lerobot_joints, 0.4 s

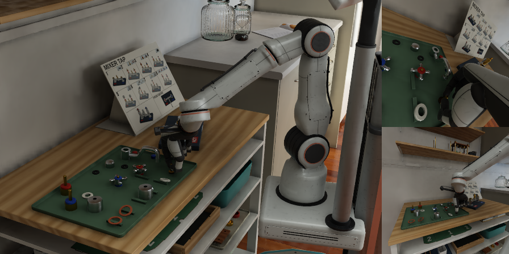R joints -26 -4 128 -63 69 89, 489 69 17, 0 0 -100, 56 -83 0, 0, tips 24 52 154, 27 77 157, 9 62 101, -14 57 90, -30 56 81. Torso joints 296. Base. Camera 106 1601 857, 19 -90 -40, -98 -21 1
{"j1.pos": -26.3, "j2.pos": -3.5, "j3.pos": 128.5, "j4.pos": -63.0, "j5.pos": 68.6, "j6.pos": 88.9, "grip.pos": 0, "thumb_x.pos": 24.4, "thumb_y.pos": 52.5, "thumb_z.pos": 154.1, "index_x.pos": 26.7, "index_y.pos": 77.5, "index_z.pos": 156.6, "middle_x.pos": 8.9, "middle_y.pos": 61.5, "middle_z.pos": 100.6, "ring_x.pos": -14.0, "ring_y.pos": 57.1, "ring_z.pos": 90.1, "little_x.pos": -30.0, "little_y.pos": 56.5, "little_z.pos": 81.1, "t1.pos": 296.1, "forward.pos": 0.0, "left.pos": 0.0, "turn_left.pos": 0.0}

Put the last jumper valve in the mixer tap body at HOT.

{"j1.pos": -26.3, "j2.pos": -5.1, "j3.pos": 127.2, "j4.pos": -62.7, "j5.pos": 71.1, "j6.pos": 85.8, "grip.pos": 0, "thumb_x.pos": 25.0, "thumb_y.pos": 56.7, "thumb_z.pos": 153.0, "index_x.pos": 27.3, "index_y.pos": 72.7, "index_z.pos": 155.2, "middle_x.pos": 8.9, "middle_y.pos": 61.7, "middle_z.pos": 93.8, "ring_x.pos": -13.9, "ring_y.pos": 58.1, "ring_z.pos": 83.6, "little_x.pos": -29.8, "little_y.pos": 57.9, "little_z.pos": 75.8, "t1.pos": 296.2, "forward.pos": 0.0, "left.pos": 0.1, "turn_left.pos": 0.0}
